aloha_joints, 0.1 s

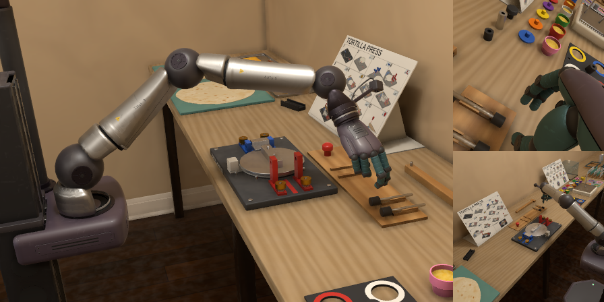R joints -5 55 -49 53 10 58 68, 704 -272 109, 20 2 -98, 5 -100 -1, 38, tips 15 21 124, 24 73 125, 6 73 125, -10 40 66, -22 39 60. Torso joints 580. Base. Camera 122 -1322 682, 21 90 -39, 96 -25 -7
[-0.082, 0.953, -0.849, 0.921, 0.175, 1.006, 1.185, 0.39, 0.015, 0.021, 0.124, 0.024, 0.073, 0.125, 0.006, 0.073, 0.125, -0.010, 0.040, 0.066, -0.022, 0.039, 0.060, 0.580, 0.000, 0.000, 0.000]

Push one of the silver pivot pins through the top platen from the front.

[-0.085, 1.005, -0.864, 0.920, 0.181, 0.998, 1.273, 0.40, 0.015, 0.020, 0.124, 0.024, 0.073, 0.125, 0.006, 0.073, 0.125, -0.010, 0.040, 0.066, -0.021, 0.039, 0.060, 0.580, 0.000, 0.000, 0.000]
